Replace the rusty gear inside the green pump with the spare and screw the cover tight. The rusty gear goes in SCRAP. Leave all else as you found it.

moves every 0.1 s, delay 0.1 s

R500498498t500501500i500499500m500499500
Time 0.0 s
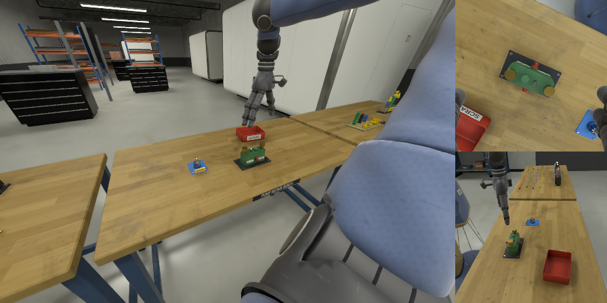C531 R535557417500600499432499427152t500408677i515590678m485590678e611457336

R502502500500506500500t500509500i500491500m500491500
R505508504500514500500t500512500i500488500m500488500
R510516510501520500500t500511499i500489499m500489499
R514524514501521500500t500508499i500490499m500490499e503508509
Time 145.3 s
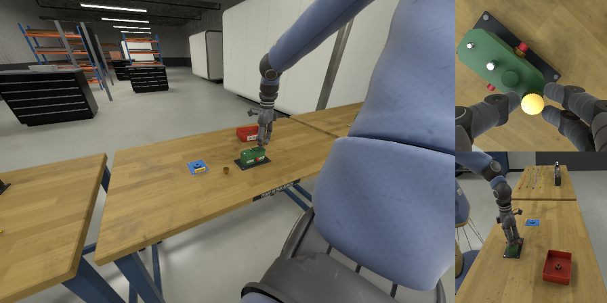C531 R543594425500600500546500589023t500477677i515523678m485522678e586444339

Rt500501500i500495500m500494500
R500498499500501500500t500500499i500495500m500499500
R500498499500507500500i500495500e514510507
R500499498500515500500i500498500e529520510
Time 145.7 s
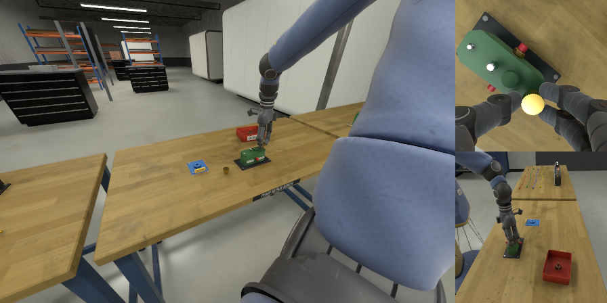C531 R543593426500600500548500588019t500477677i515518678m485520679e589445340

R500499498500526500500t500509497i500496498m500492497e534525512
R500499499500536500500t500515495i500491496m500487496
R499498499500542500500t500519492i500487494m500484494
R499498499501546500500t500519493
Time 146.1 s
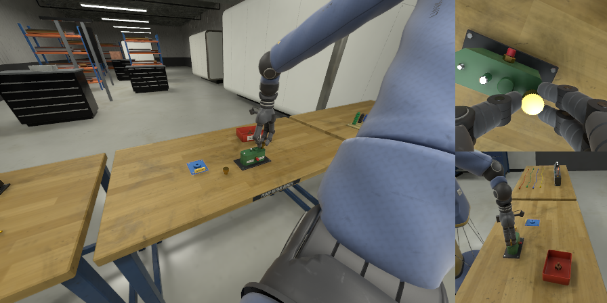C531 R542594426500600500580500560016t500479676i515517678m485518678e600454343

R500498499501549500500t500518493
R500498499500551500500t500517493
R500498499500551501500
R500498499500551501500
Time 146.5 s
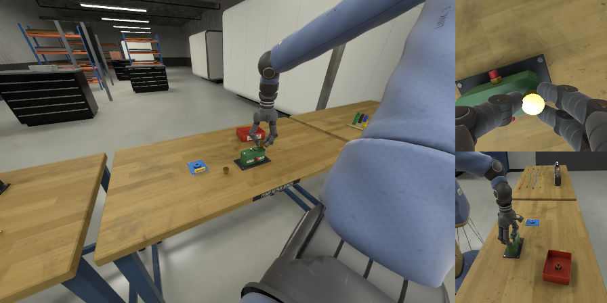C531 R542594426500600500600500490015t500480676i515516678m485518678e607460346

R500498499500551500500
R500498499500551500500
R500498498500550500500e510515508
R500498498501548500500
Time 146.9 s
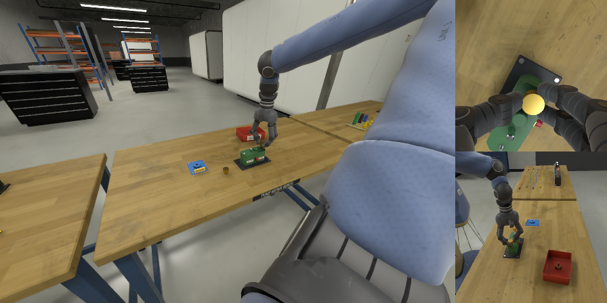C531 R542594426500600500565500424015t500480676i515516678m485518678e612467348

R500498498501548500500
R500498498500548501500
R500498498500547501500e508514508
R500498498500546500500e501505505
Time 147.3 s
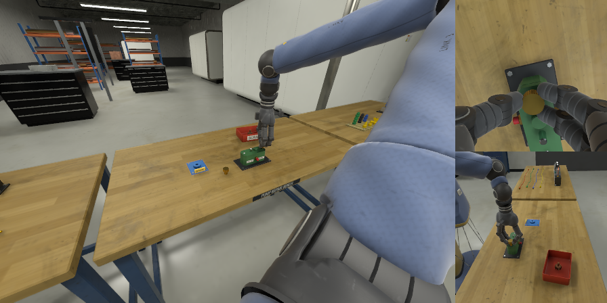C531 R543594426500600500500500400015t500480676i515516677m485518678e617473350

R499498498500546500500
R499498498500547500500
R500498499501548500500e508514506
R500498498501549500500
